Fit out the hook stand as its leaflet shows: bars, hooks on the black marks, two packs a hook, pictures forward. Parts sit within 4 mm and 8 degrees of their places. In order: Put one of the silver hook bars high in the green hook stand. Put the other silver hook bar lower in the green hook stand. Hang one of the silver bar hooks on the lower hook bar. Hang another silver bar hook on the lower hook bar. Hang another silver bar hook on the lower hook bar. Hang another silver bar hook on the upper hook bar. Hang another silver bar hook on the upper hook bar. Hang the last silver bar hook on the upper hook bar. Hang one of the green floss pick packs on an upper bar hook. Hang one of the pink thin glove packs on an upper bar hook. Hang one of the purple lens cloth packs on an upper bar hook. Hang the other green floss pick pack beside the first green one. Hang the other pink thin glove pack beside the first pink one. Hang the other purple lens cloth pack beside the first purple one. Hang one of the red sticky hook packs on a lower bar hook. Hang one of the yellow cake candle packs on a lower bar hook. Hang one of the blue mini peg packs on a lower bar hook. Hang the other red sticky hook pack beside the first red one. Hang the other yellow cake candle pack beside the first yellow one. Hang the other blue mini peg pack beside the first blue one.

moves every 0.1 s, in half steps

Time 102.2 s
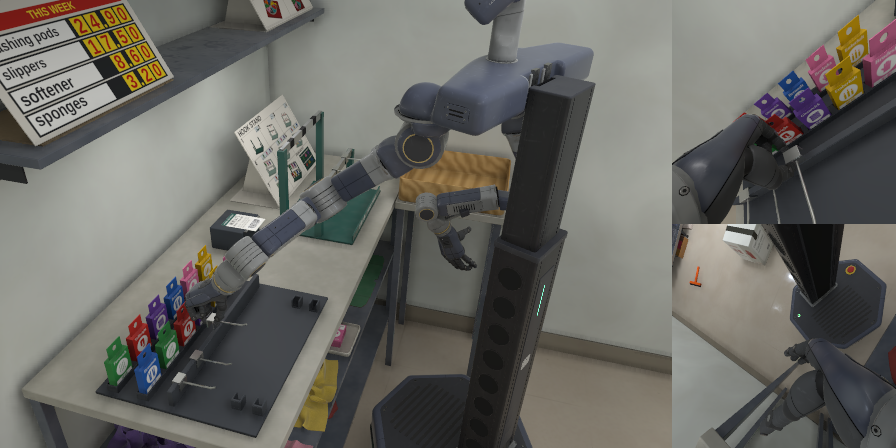C531 R613742622568543560508576436096t515488623i521606624m504606625r487607622l472604602e646685598 L435713498500600500596500471005t515468624i516440626m506455563r490458557l478459552e499662550

L529472565m500499499r499499499l500499499
L536466580
L540462589e552502571
L539460591e554496571
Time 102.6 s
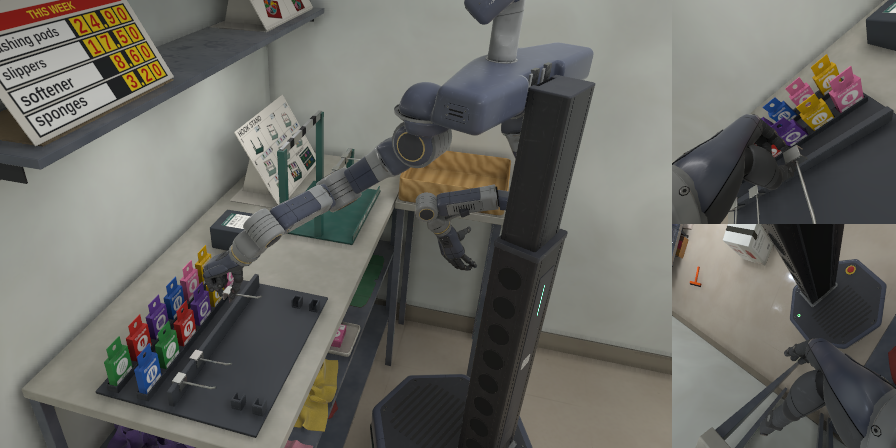C531 R613742622568543560508576436096t515488623i521606624m504606625r487607622l472604602e646685598 L443705516499600499596500471005t515468624i516440626m506455563r490458556l478458551e508663565

L539460591e559494567
L539460591e562492562
L536458590e563488558
L534456590e564482553
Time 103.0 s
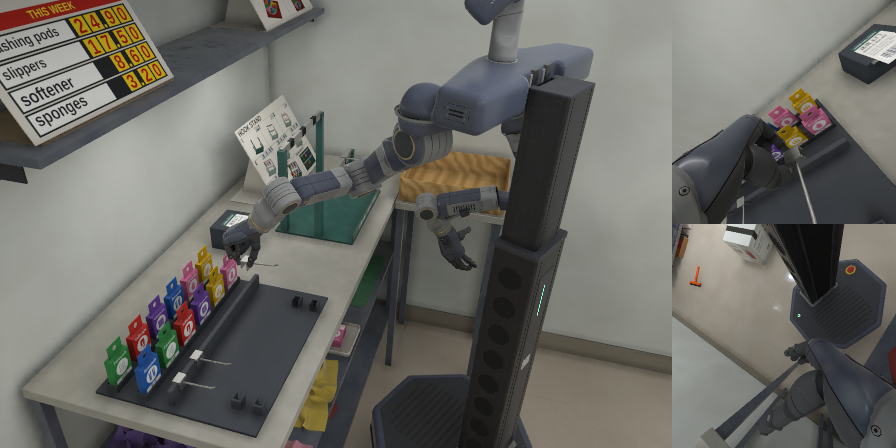C531 R613742622568543560508576436096t515488623i521606624m504606625r487607622l472604602e646685598 L451696536499600500596501471005t515468624i516440626m506455563r490458556l478458551e523662579

L534456590e565478549
L534456590501500498500e566476545
L532454589e564474539
L530452589t504480494r500499500e565472535
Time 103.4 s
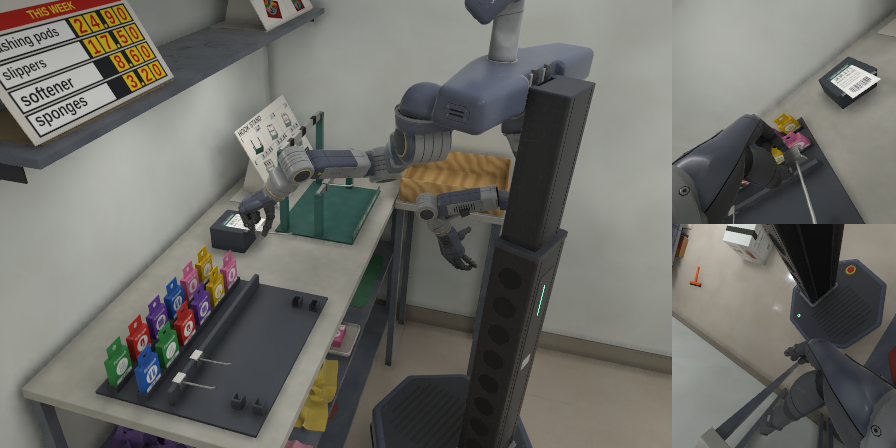C531 R613742622568543560508576436096t515488623i521606624m504606625r487607622l472604602e646685598 L458687557500600500596500471005t515468624i516440626m506455563r490458556l478458551e538657590

L527450588e562470531
L527448588499500498500e557468526
L525448588e553468521
L523448587e546468517
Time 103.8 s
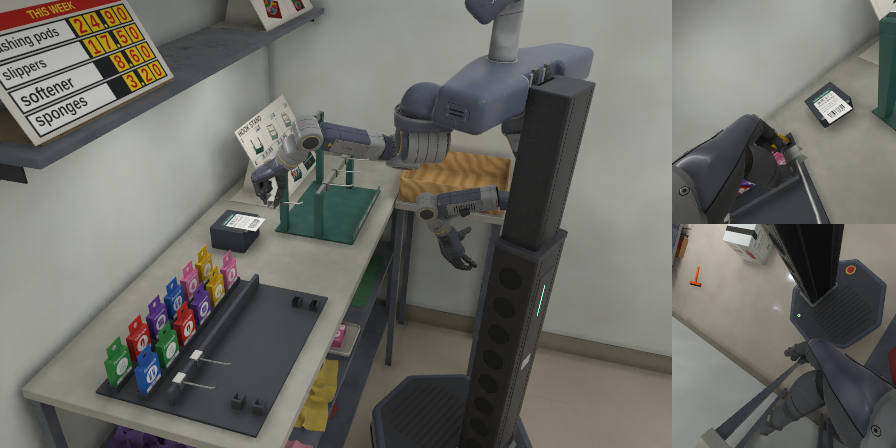C531 R614742622568543560508576436096t515488623i521606624m504606625r487607622l472604602e646685598 L463675577501600499596499471005t517468625i516440626m506455563r490457556l478458551e552650595

L519448588e540466516
L517446589499500498500
L515446589
L513446588
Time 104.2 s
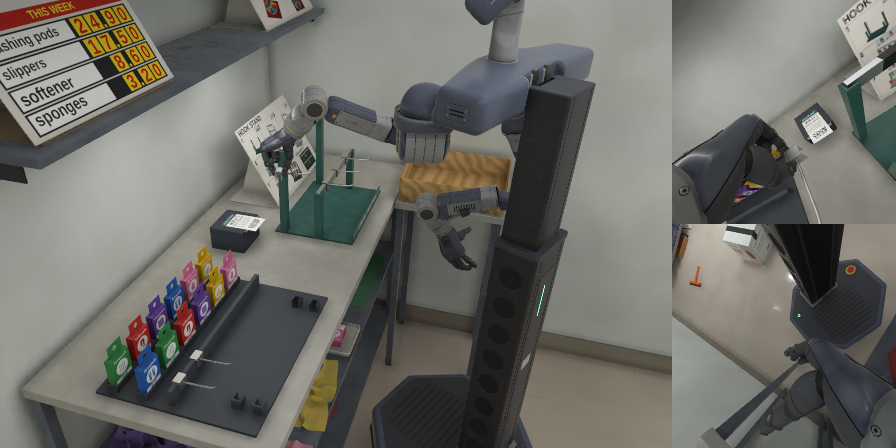C531 R614742622568543560508576436096t515488623i521606624m504606625r487607622l472604602e646685598 L467665595502600499596498472005t517468625i516440626m506455563r490457556l478458551e559643599

L509448589499502498500
L506452592e504458514
L502458595t502480493
L501464597502500499500
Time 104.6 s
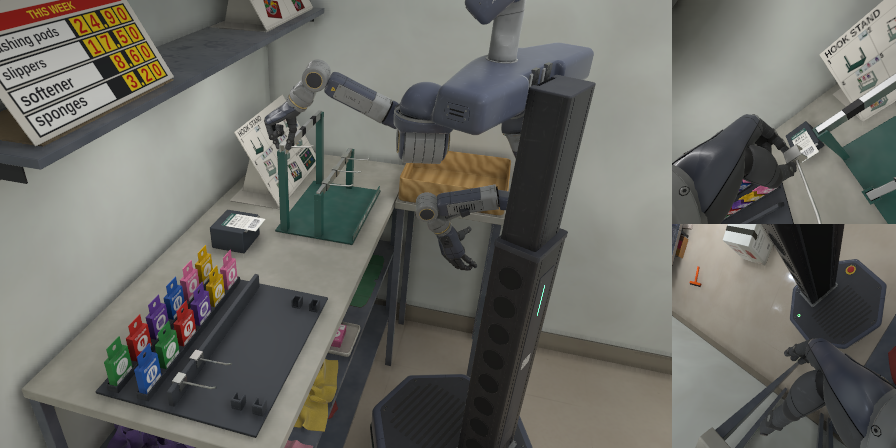C531 R614742622568543560508576436096t515488623i521606624m504606625r487607622l472604602e646685598 L468653619503600498596497471005t517468625i516440626m506455563r490457556l478458551e560634601

L501478599
L503490598
L506502592
L507510581
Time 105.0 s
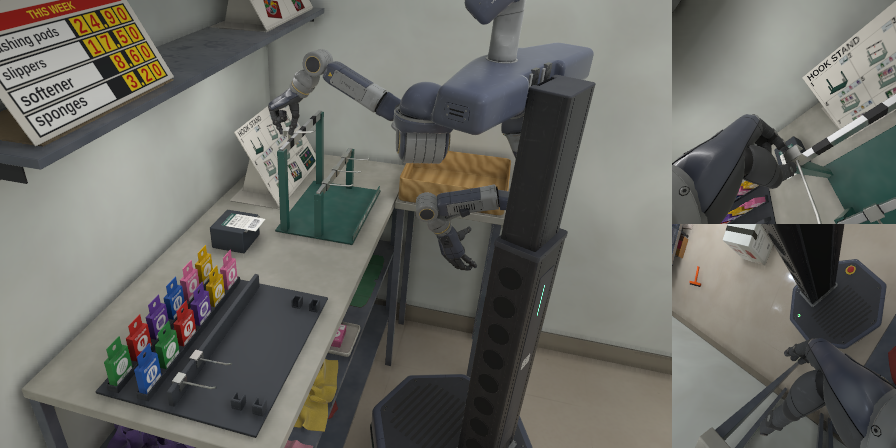C531 R614742622568543560508576436096t515488623i521606624m504606625r487607622l472604602e646685598 L469652640503600498596496471005t516468625i516440626m506455563r490457556l478458551e557631602

L508514562e490492503
L508514537
L505508517
hold
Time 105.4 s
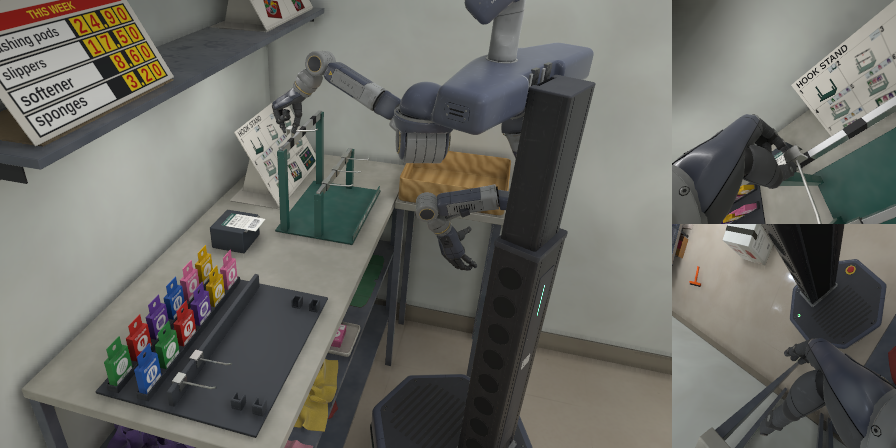C531 R614742622568543560508576436096t515488623i521606624m504606625r487607622l472604602e646685598 L470655648503600499596497471005t516468625i516440626m506455563r490457556l478458551e556630603

hold
hold
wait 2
L501498496
L500498494
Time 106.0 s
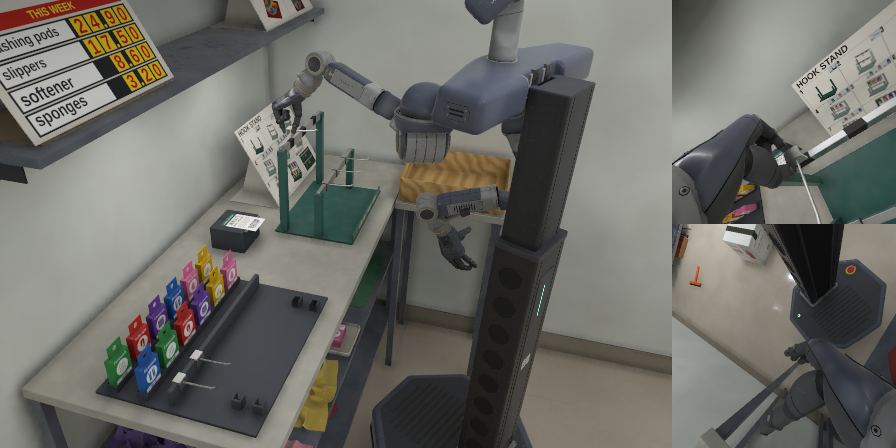C531 R614742622568543560508576436096t515488623i521606624m504606625r487607622l472604602e646685598 L470655648503600499596497471005t516468625i516440626m506455563r490457556l478458551e556630603

hold
hold
hold
L501500498
L501504496501502502500
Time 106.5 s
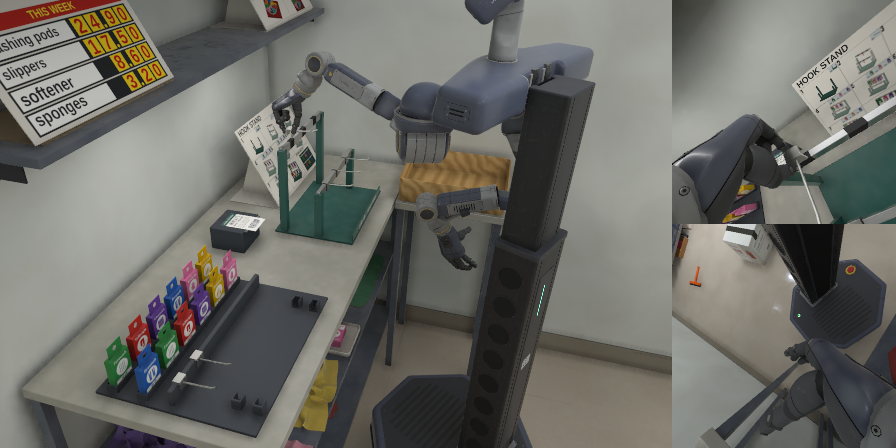C531 R614742622568543560508576436096t515488623i521606624m504606625r487607622l472604602e646685598 L470655648503600499596497471005t516468625i516440626m506455563r490457556l478458551e556630603

L501506496501504504500
L501506496502504506500
L501508496501504504500
L501510498
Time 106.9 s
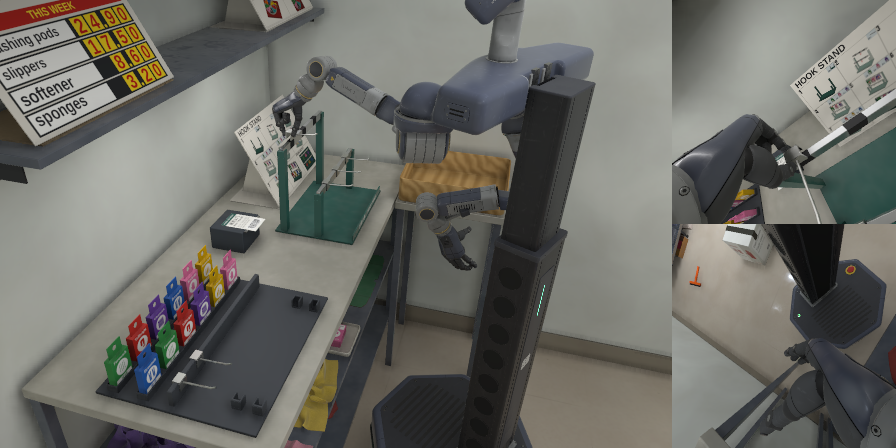C531 R614742622568543560508576436096t515488623i521606624m504606625r487607622l472604602e646685598 L470657647500600499595500468005t516468625i516440626m506455563r490457556l478458551e557633602

L499510498
L499510498t501480493
L501510498
L501508498
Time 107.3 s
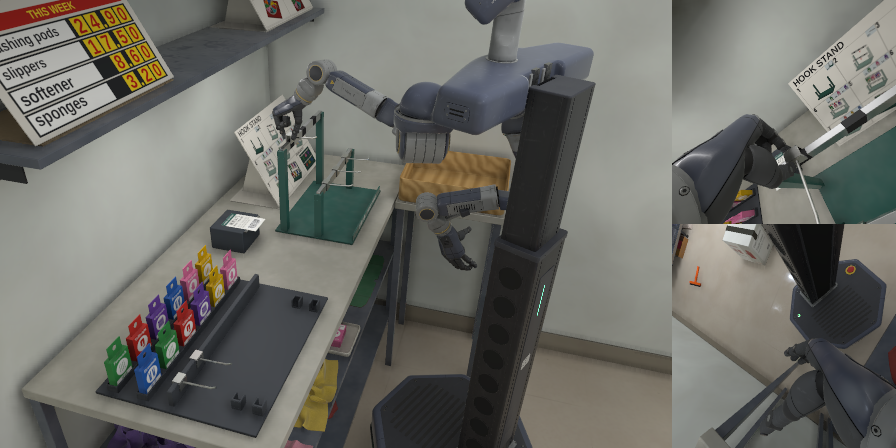C531 R614742622568543560508576436096t515488623i521606624m504606625r487607622l472604602e646685598 L470660647500600499595500468005t516468625i516440626m506455563r490457556l478458551e557634602

L501510498
L501510496
L501510496
L501510498
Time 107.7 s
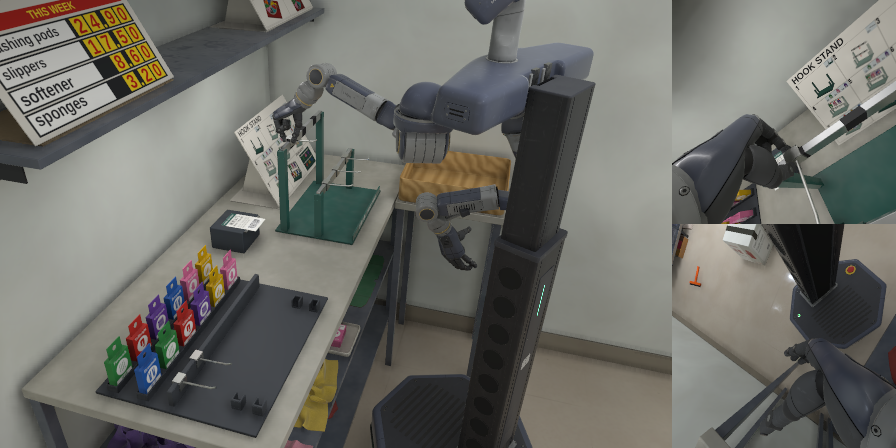C531 R614742622568543560508576436096t515488623i521606624m504606625r487607622l472604602e646685598 L470662647500600499595500468005t516468625i516440626m506455563r490457556l478458551e558636601

L501510498
L501508498
L501504498
hold
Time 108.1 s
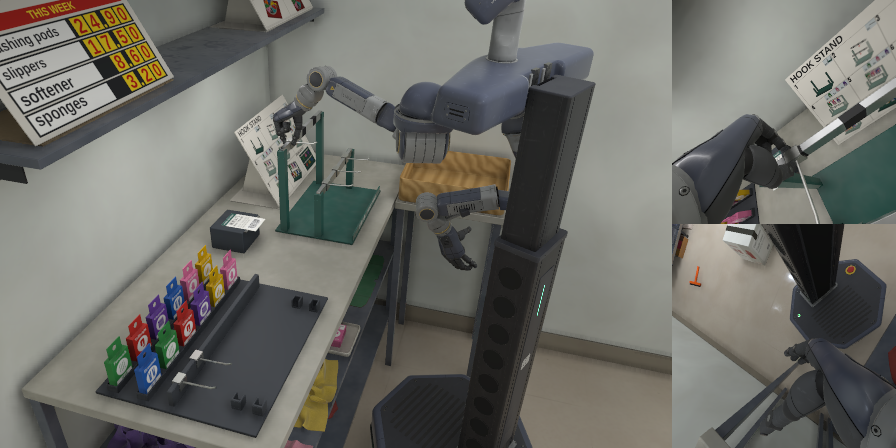C531 R614742622568543560508576436096t515488623i521606624m504606625r487607622l472604602e646685598 L470664647500600499595500468005t516468625i516440626m506455563r490457556l478458551e558637601

hold
Lt501489497i501512496
Lt500499500i500501500
Lt500501500i500499500
Lt500503500i500498500
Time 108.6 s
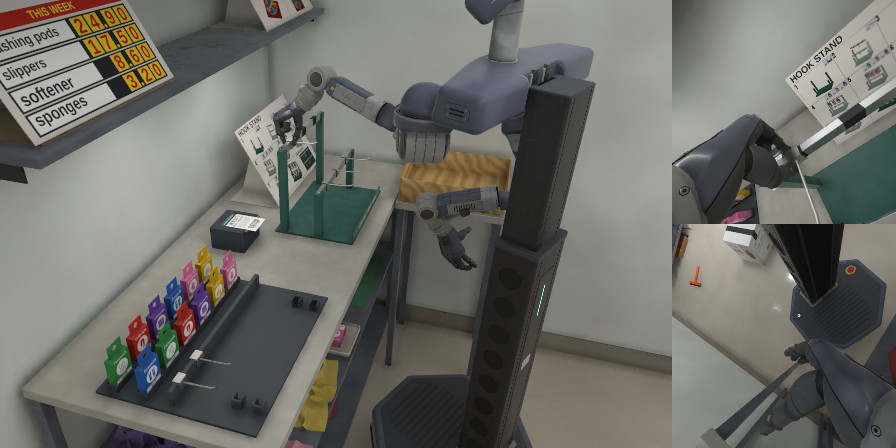C531 R614742622568543560508576436096t515488623i521606624m504606625r487607622l472604602e646685598 L470664647500600499595500468008t516469625i516438626m506455563r490457556l478458551e558637601

Lt500504500i500497500
L499500498t500507499i500493499m500500502r500501502l500501501
Lm500502504r500503503l500501502
Li499496500m500502508r500502506l501502505
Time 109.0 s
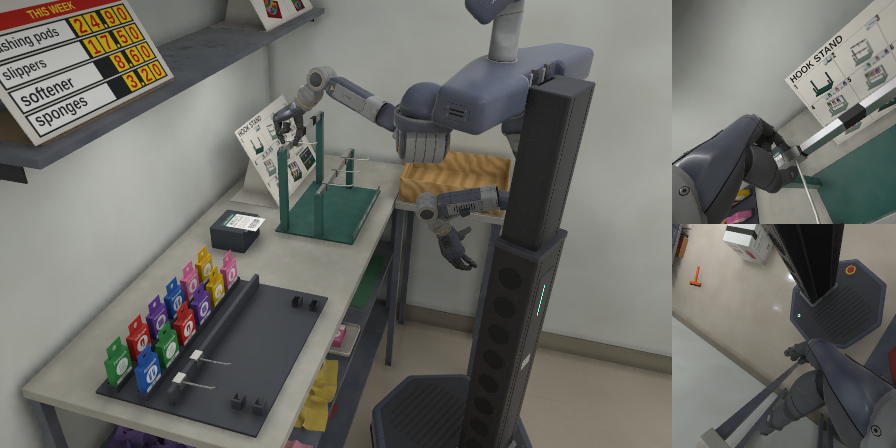C531 R614742622568543560508576436096t515488623i521606624m504606625r487607622l472604602e646685598 L470664648500600499595500468016t516475624i516432625m506455564r490458558l478459552e558637601

Lt499501500m500502508r500500504l501501503
Li499500500m500500506r500500503l501502505
L501492498m500499503r500500502
L501476498m500500502r500500502
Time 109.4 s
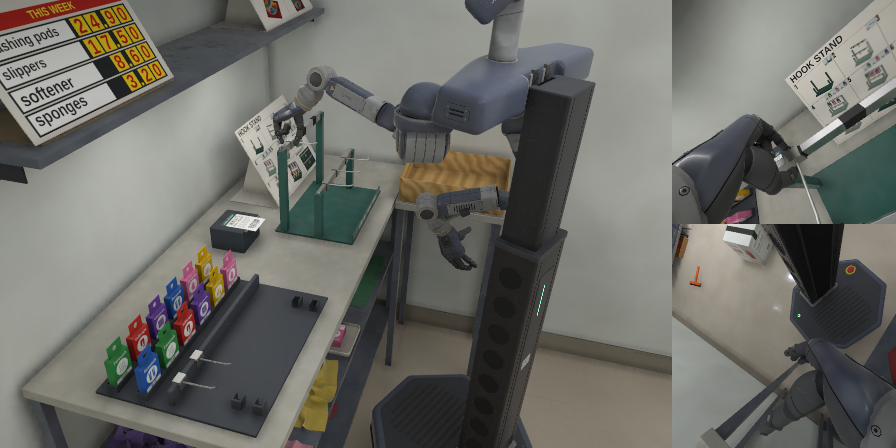C531 R614742622568543560508576436096t515488623i521606624m504606625r487607622l472604602e646685598 L470664648500600499595500468018t515476624i515431626m506457572r490459562l478461557e558637601

L498468492m500500502r500500502l500500502
L493472483r500500502e499482504
L489478466r500500502
L481486445
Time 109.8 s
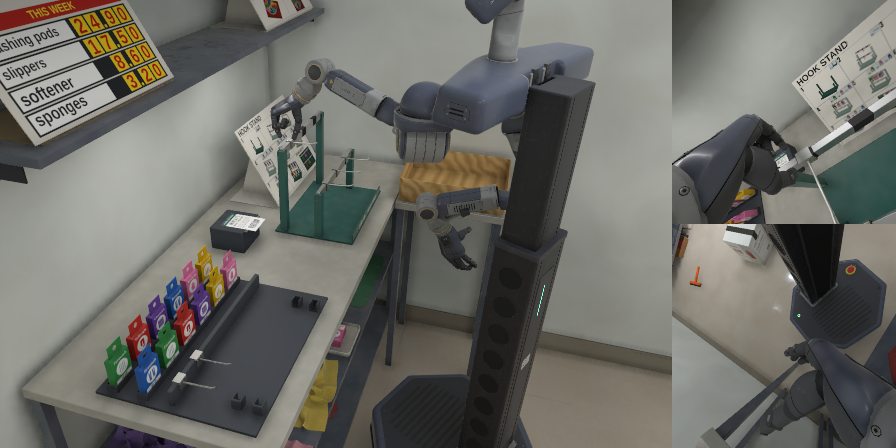C531 R614742622568543560508576436096t515488623i521606624m504606625r487607622l472604602e646684598 L468658644500600500595500468017t515476624i515431625m506457574r490459565l478461559e558634602

L474492424
L472498410500498500500r500501501e494506500
L474504401e496506499
L475510397
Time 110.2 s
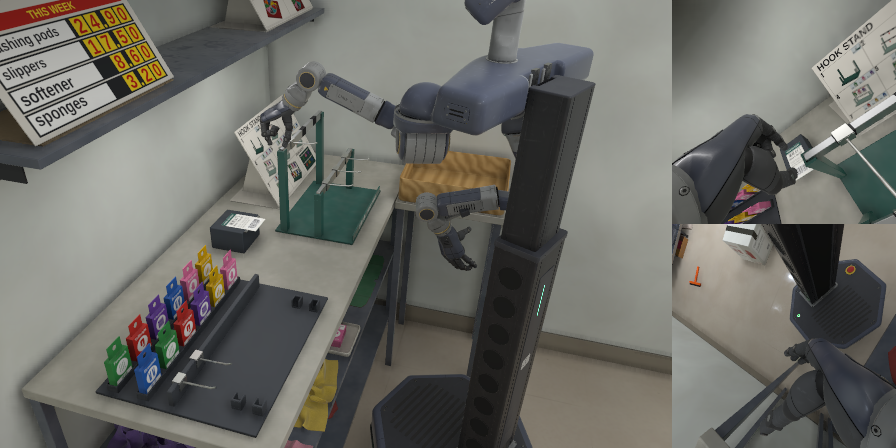C531 R614742622568543560508576436096t515488623i521606624m504606625r487607622l472604602e646685598 L462657625500600500595500469017t515476624i515431625m506457574r490460566l478461559e557635601

L477516398
L482522399500498500500
L484526399e480516495
L486528398e474514495
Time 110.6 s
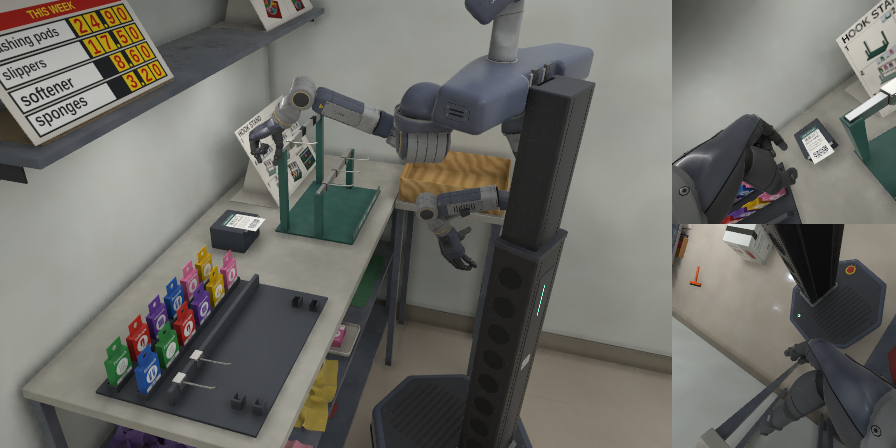C531 R614742622568543560508576436096t515488623i521606624m504606625r487607622l472604602e646685598 L457662603500600500595500469017t515476624i515431625m506457574r490460566l478461559e553639600

L487532402e471518493
L489536404500498500500e468520490
L489538404e464522489
L491538403e459524486
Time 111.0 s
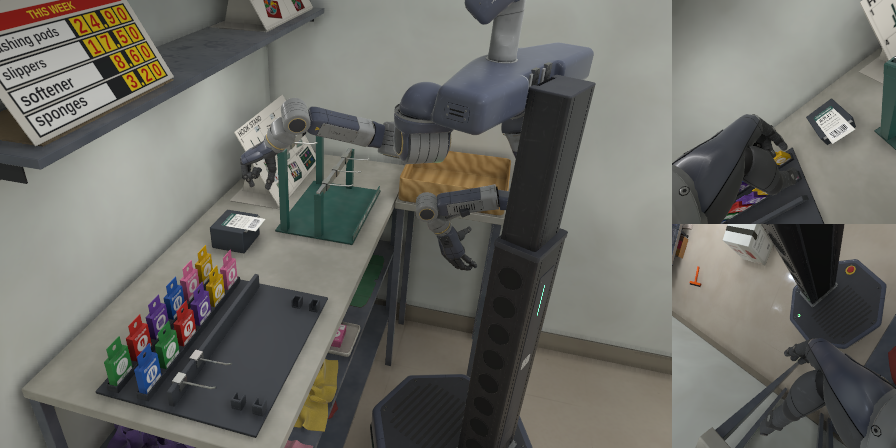C531 R614742622568543560508576436096t515488623i521606624m504606625r487607622l472604602e646685598 L454670581500600500595500470017t515476624i515431625m506457574r490460566l478461559e546644598

L491540403e456524483
L490542406500498500500
L490544406
L492544407
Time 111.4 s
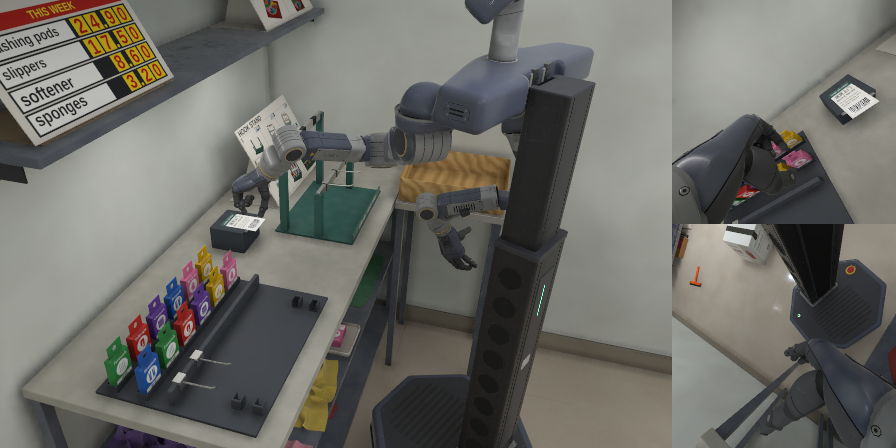C531 R614742622568543560508576436096t515488623i521606624m504606625r487607622l472604602e646685598 L452680560500600500596500471017t515476624i515431625m506457574r490460566l478461559e535649593

L490544407e444522467
L488544406e441520464
L486544407e439522456
L486544407e442522451
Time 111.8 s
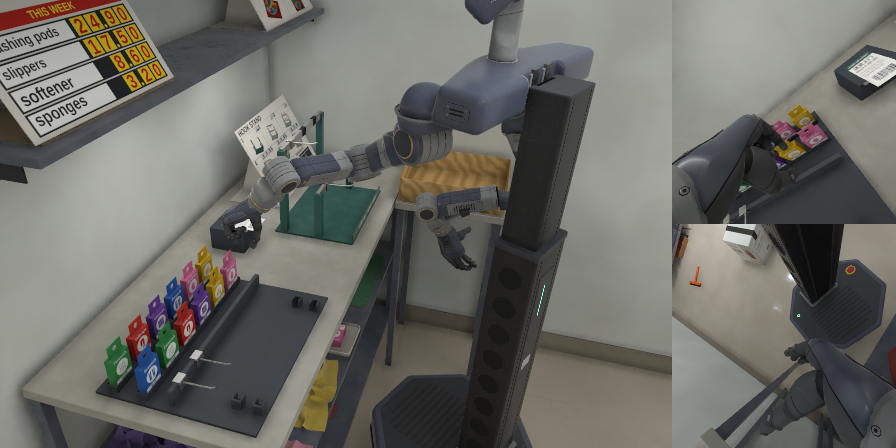C531 R613742622568543560508576436096t515488623i521606624m504606625r487607622l472604602e646685598 L449689542500600500596500471017t515476624i515431625m506457574r490460566l478461559e521654585

L484542407e442520445
L482540408e443518441
L480540408e446514438
L478538409e449510433
